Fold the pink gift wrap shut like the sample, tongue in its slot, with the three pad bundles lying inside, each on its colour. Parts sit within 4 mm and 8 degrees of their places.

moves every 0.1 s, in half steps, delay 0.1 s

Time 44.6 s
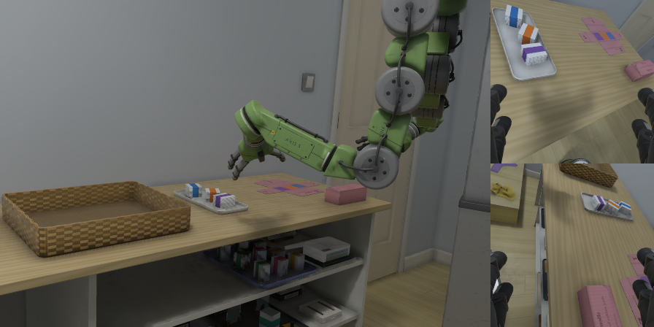C510 R617559655419554478453461579126t518426647i518574647m482574647r482426647e637508600 L512559585509556582591461517126t518574647i518426647m482426647r482574647e577543508

R501498498 L501498498
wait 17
R500500500 Lt500499500i500501500m500501500r500499500
R495500507500502500500t500506500i500494500m500494500r500506500 L499500502t500494500i500506500m500506500r500494500
R486498516498504499500t500512500i500489500m500489500r500511500 L495498507499498502500t500488500i500512500m500512500r500488500
R472496530494510500500t500511500i500489500m500489500r500511500 L486496514497496501500t500489500i500512500m500512500r500488500
R460496545492514499500t500509499i500490499m500490499r500510499 L480496520495494502500t500491500i500511500m500511500r500489500
R453496553492514499500t500506500i500489500m500489500r500511500 L475496529493492502500t500494500i500511500m500511500r500489500
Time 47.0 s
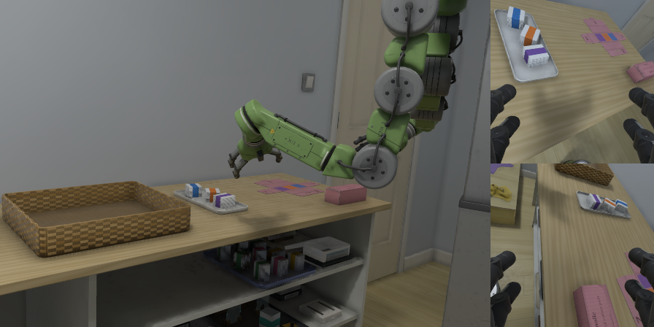C510 R612559661418554480457464583108t518438647i518562647m482562647r482438647e637512602 L510559587507557582590462519107t518562647i518439647m482439647r482561647e575543509

R451494555494514500500t500505500i500489500m500489500r500511500 L473494535492492504500t500495500i500511500m500511500r500489500
R449494554494516500500t500505500i500488500m500488500r500512500 L471492539494490504500t500495500i500511500m500511500r500489500
R449494552492518499500t500507500i500489498m500489498r500511498 L471494539494490504500t500493500i500511497m500511497r500489497
R448494549492518497500t500508500i500489493m500489493r500511493 L472494537492490504500t500492500i500511493m500511493r500489493
R445494546492516497500t500508500i500488487m500488487r500512487 L474492537492490504500t500491500i500512487m500512487r500488487
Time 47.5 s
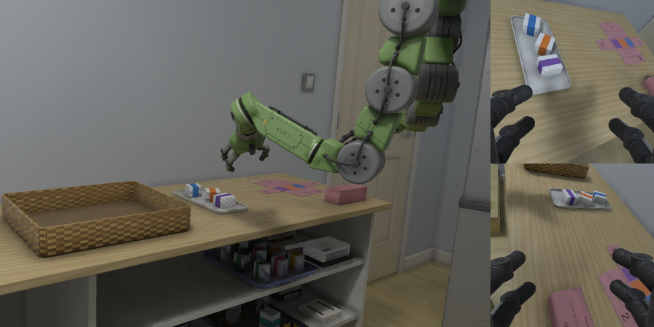C510 R598558676417554487468472590081t518448647i518545646m482545646r482455646e636516609 L502558597499563578590466529080t518552647i518456645m482456645r482544645e567541515

R443494546492516497500t500509497i500488486m500488486r500512486 L475492540492490504500t500491497i500512487m500512487r500488487
R441494545492518497500t500509494i500489491m500489491r500511491 L477494541494490506500t500491493i500511491m500511491r500489491
R440494544494518498500t500509491i500489496m500489496r500511496 L479496541494490506500t500492490i500510496m500510496r500490496
R440492542494518498500t500510488i500490499m500490499r500510499 L479494541494490504500t500489487i500509499m500509499r500491499
R440494538492518497500t500511489i500492499m500492499r500508499 L481492542494488504500t500489490i500506499m500506499r500494499
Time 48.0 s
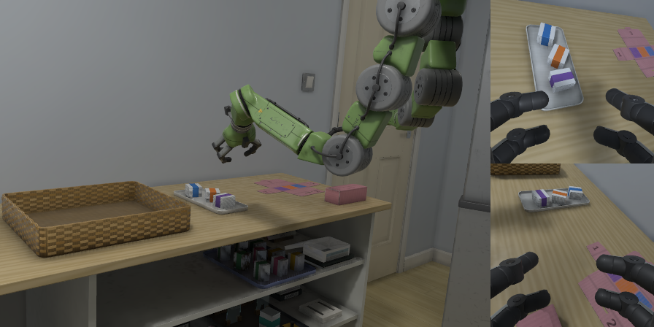C510 R582557689417555495481479596048t518463639i518526631m482526631r482474631e633516615 L495557609490568573588472539047t518537638i518474631m482474631r482526631e561538522

R436494537493518495500t500509494i500494500m500494500r500506500 L483494543492488506500t500491494i500506499m500506499r500494499
R435494534493518495500t500507498i500495500m500495500r500505500 L484492543494490506500t500494499i500505500m500505500r500495500
R433492531493518495500t500505500 L486492546494490506500t500495500i500505500m500505500r500495500
R430494528491518495500t500505500 L488494545494488506500t500495500i500503500m500503500r500497500
R429492526491518495500t500507500 L492492546493488508500t500493500
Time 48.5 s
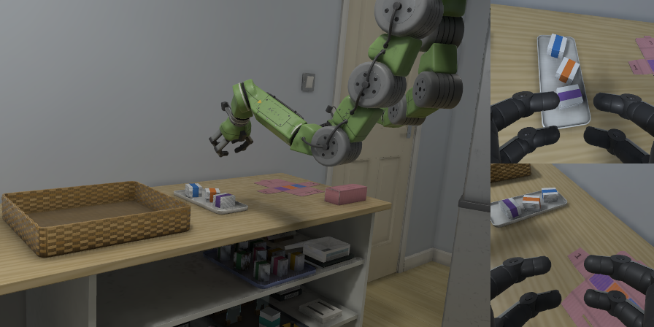C510 R564556699419559504495487599026t518476631i518518631m482518631r482482631e628515621 L490556621479572566584479549026t518524631i518482631m482482631r482518631e557534531

R429492521494518494500 L494492547493490508500
R430492517494518494500t500502499i500497499m500497499r500503499 L496492547494490506500t500500499i500501500m500501500r500499500
R427492514494518494500t500504497i500492496m500492496r500508496 L498494546495488507500t500498498i500505498m500505498r500495498
R426492512494518494500t500502500i500501500m500501500r500499500 L500494547495488509500t500498500i500499500m500499500r500501500
R425492507494520492500t500501501i500503501m500503501r500497501 L504494548495490509500t500497500i500503499m500503499r500497499
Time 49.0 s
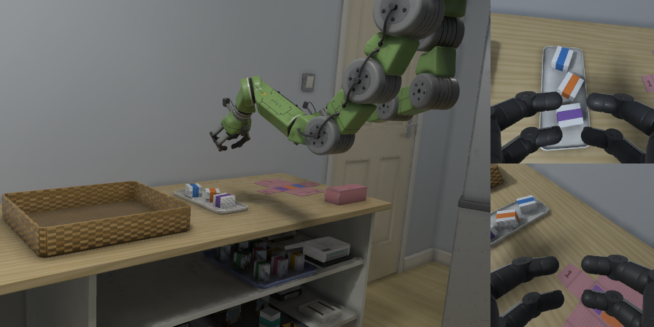C510 R544555705424564512511494599014t518483629i518513629m482513629r482487629e619512626 L488555635468574559580487559018t518519630i518485630m482485630r482515630e555529542

R425492503494520492500 L507492547495490509500t500499501i500498501m500498501r500502501
R425492496494520492500 L509492546495488509500
R424492492494520492500 L512492545495488507500
R426492486494518492500 L512492538495490507500
R433492485494518492500 L510494531495492507500i500499500m500499500r500501500
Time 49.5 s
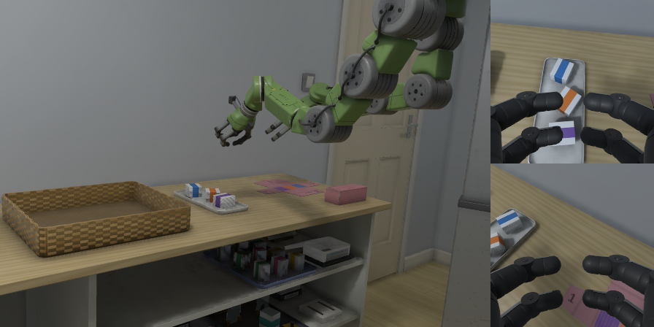C510 R524554706432571521528499596019t518483631i518517631m482517631r482483630e608508628 L489553648457575551574496567018t518517631i518484630m482484630r482516630e556523553

R450492486496514492500 L510496520
R468494489499508496500 L507496511499496502500
R486494493501504498500 L503496503
hold
hold
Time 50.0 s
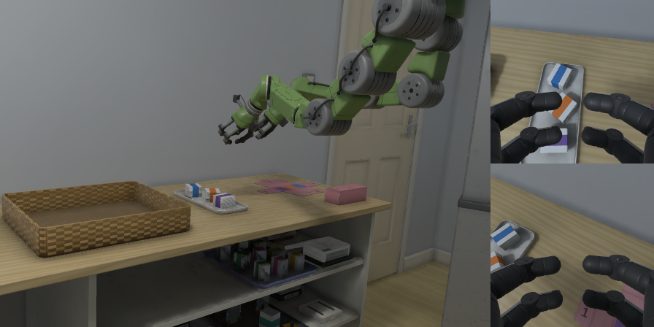C510 R514553704438574525537500593019t518483631i518517631m482517631r482483631e603505628 L490553653453574548571500570018t518517631i518483630m482483630r482517630e557521556

hold
hold
hold
R499498496
R502498494 L502498494
hold
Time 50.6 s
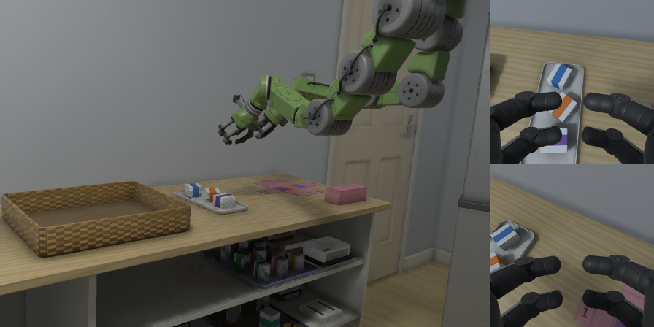C510 R514553704438574525536500593019t518483631i518517631m482517631r482483631e603505628 L490553653453574548571500570018t518517631i518483630m482483630r482517630e557521556

hold
hold
L499498496
B502500496
B507498484
L501498498 B515496468
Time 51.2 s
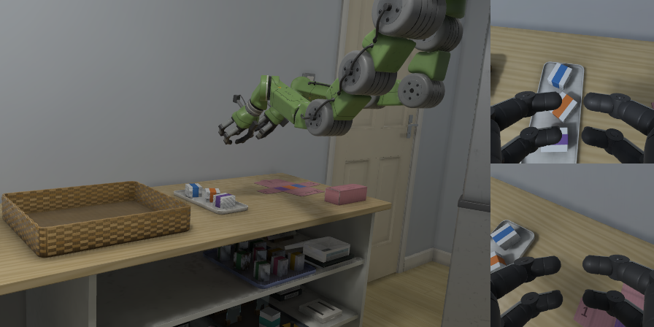C510 R515553705438574525537499593019t518483631i518517631m482517631r482483631e604505629 L491553653454574548572500570018t518517631i518483631m482483631r482517630e556521558

B522494453
B528492441
B531491434
B532491432
B530491435
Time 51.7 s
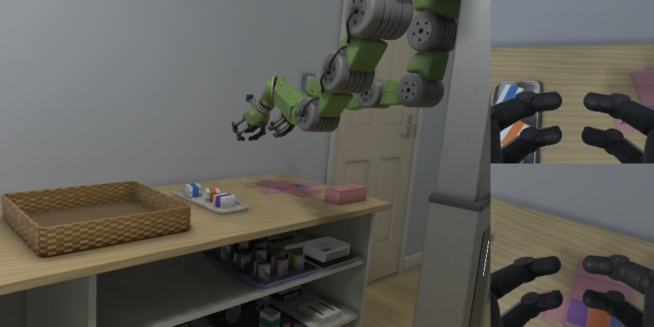C510 R541554735445574537555500583019t518483631i518517631m482517631r482483631e614505644 L507553690464574557584500554018t518517631i518483631m482483631r482517630e552521584

B526492442
B520494454
B514496468
R499494491500500500500 B507498485
R496494492
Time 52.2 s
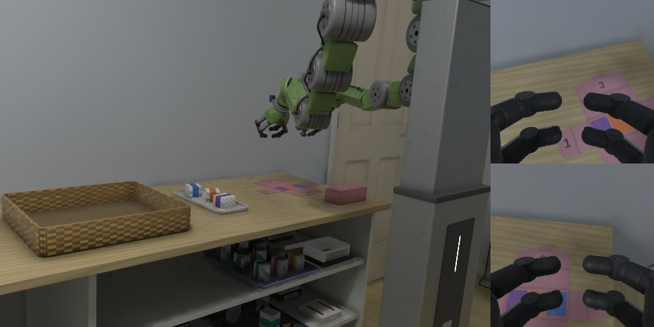C510 R569553756451574546569500573019t518483631i518517631m482517631r482483631e623505652 L528553717475574562592500538018t518517631i518483630m482483630r482517630e553522602

hold
hold
hold
hold
hold
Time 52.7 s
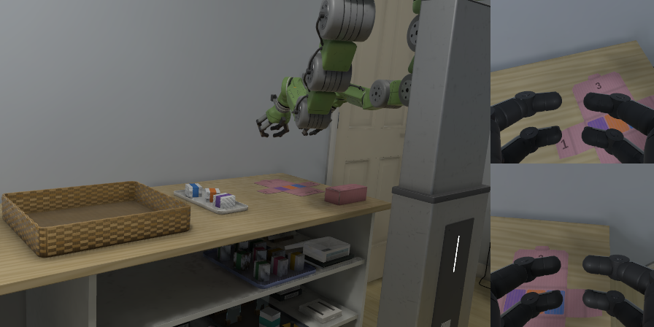C510 R569553755452574546569500573019t518483631i518517631m482517631r482483631e623505652 L528552716475574562592500538018t518517631i518483630m482483630r482517630e553521602

R499504497 L499504497
R499514496e499518502 L499516496e499516502
R500528494e499534504 L498530493e499534502
R499542496e499544504 L499542496e499542502
R499550497e499544504 L499550497e499540502
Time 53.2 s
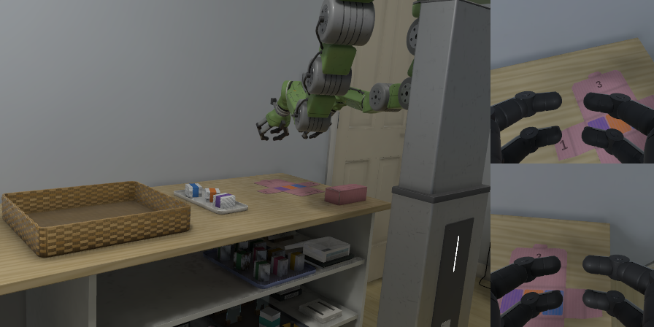C510 R569558755452574546569500573019t518483631i518517631m482517631r482483631e623511652 L528558716475574562592500538018t518517631i518483630m482483630r482517630e553527602

R499548497e499542504 L501548498e499540502
R501542498e499542504 L501542498e499540502
R501538496e499540504 L501538498e499540504
R499538496e499542504 L499540496e499540502
R499536496e499540504 L499536496e499538502
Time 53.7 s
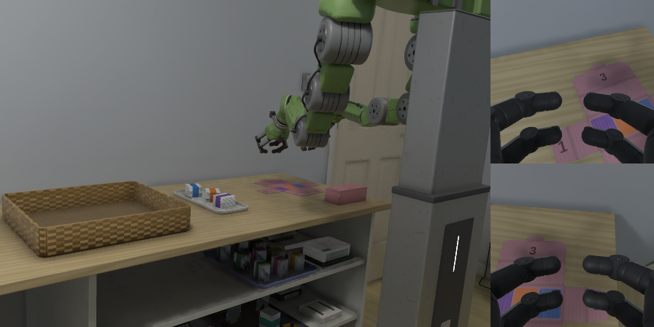C510 R569571755452574546569500573019t518483631i518517631m482517631r482483631e623523652 L528571717475574562592500538018t518517631i518483630m482483630r482517630e553539602

R499534497e499538504 L499534496e499536504
R499536497e499538504 L499536497e499536504
R501536498e499538504 L501536498e499538504
R501528496e499536504 L501530498e499538504
R499514496e499526502 L501516498e499526504
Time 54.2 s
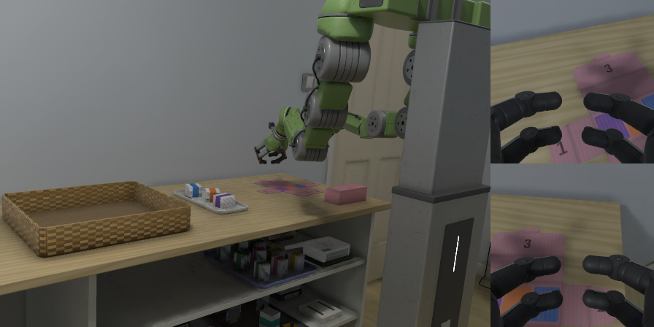C510 R569582755452574546569500573019t518483631i518517631m482517631r482483631e623534652 L528581716475574562592500538018t518517631i518483630m482483630r482517630e553550602

hold
L499496496
hold
hold
R501500498
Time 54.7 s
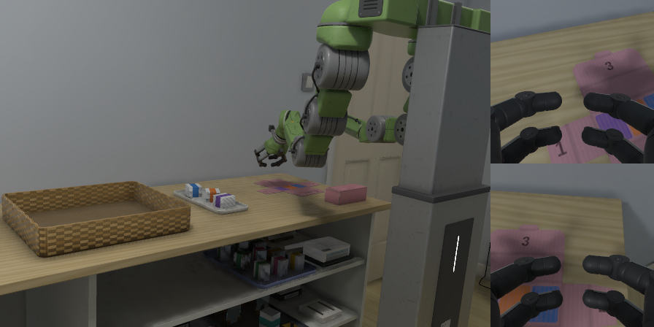C510 R569582755452574546569500573019t518483631i518517631m482517631r482483631e623535652 L528582716475574562592500538018t518517631i518483630m482483630r482517630e553551602

R497508503 L497508503
R492522510 L492522512
R486542521 L484542522
R480562531500502500500 L478564532
R480572531 L478574532500502500500
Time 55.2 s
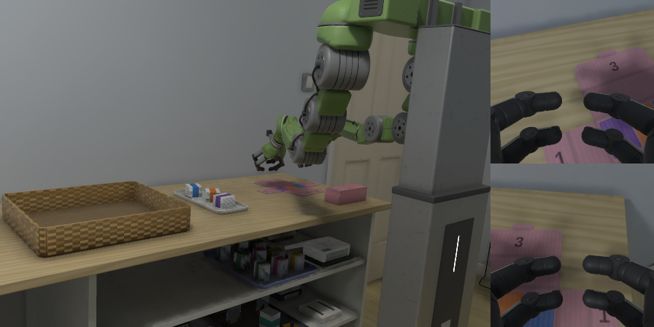C510 R566592760452575546569500572019t518483631i518517631m482517631r482483631e620535658 L525592721475574562592500538018t518517631i518483630m482483630r482517630e551547606

R484572522 L483572524
R490558509 L492558512
R497538501 L497540501
R501518496 L499520496
R501504496
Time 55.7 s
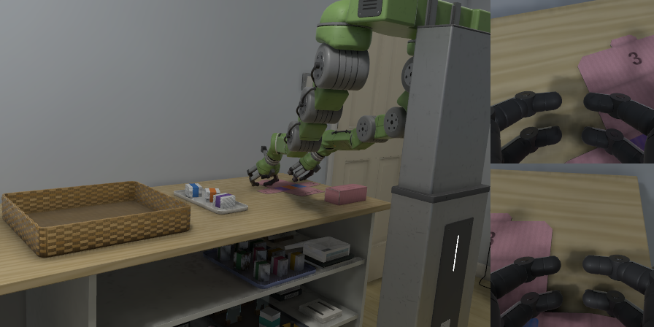C510 R564606764452575546569500572019t518483631i518517631m482517631r482483631e618536664 L522606726475574562593500537018t518517631i518483630m482483630r482517630e549540612

hold
hold
hold
hold
hold
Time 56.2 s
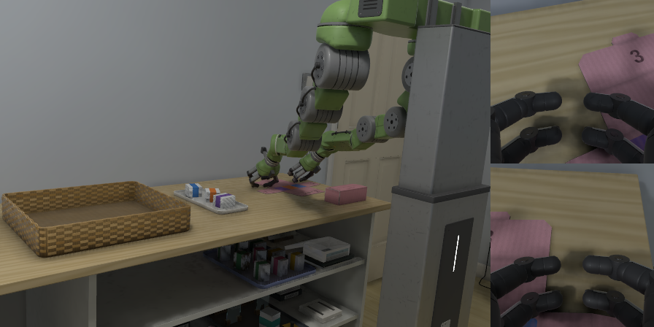C510 R563606764452575546569500572019t518483631i518517631m482517631r482483631e618537664 L522606726475574562593500537018t518517631i518483630m482483630r482517630e549540612

L502496494
hold
hold
hold
R486496485495498507500 L506498494503502492500
R476498472490498511500 L514498490507502486500
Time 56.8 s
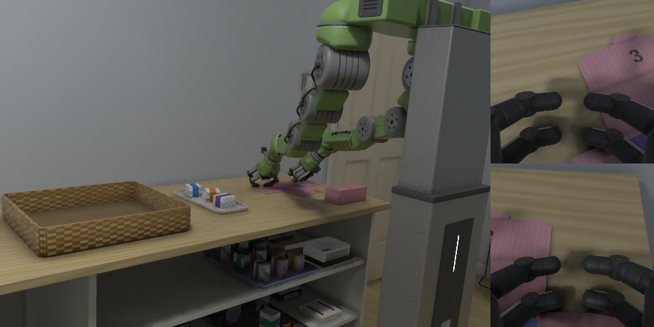C510 R562606763450574545569503572019t518483631i518517631m482517631r482483631e618537664 L523606725477575563593498537018t518517631i518483630m482483630r482517630e549541611

R475502470493498508500 L516502491506502489500
R478506473 L515506495
R486508480 L512508496
R495512485 L510508495
R498514482 L512510491
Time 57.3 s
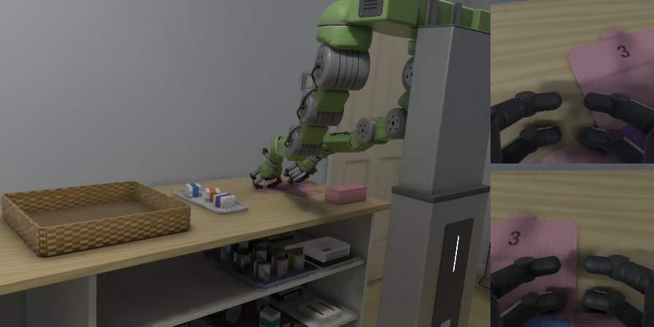C510 R558606758447573543568507573019t518483631i518517631m482518630r482483630e617538661 L527607725481574565593493536018t518517631i518483630m482482630r482517630e550544609

R498514476 L512508490
R498514476m500499501r500499501 L507508486
R495514477496498499500 L500508483498498499500m500500501
R491514471496496499500r500498502 L492508474498496499500
R486514463496494499500 L486508461496494499500r500500501
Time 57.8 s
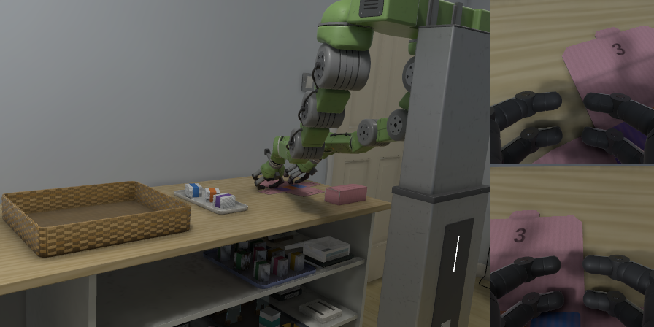C510 R557606753447574542567507574019t518483631i518517631m482518630r482484630e617539658 L528607722480574564593493537018t518517631i518483630m482484630r482517630e551548606

R480514450496492499500 L480510448496492499500m500499502
R474514442496490499500 L476510443496492499500
R471514439496490499500r500497502 L476510436496492499500m500498502
R470514436497490497500m500499502 L475510434496490499500m500497502
R472514435495488496500 L477510434496490499500m500496502r500501501
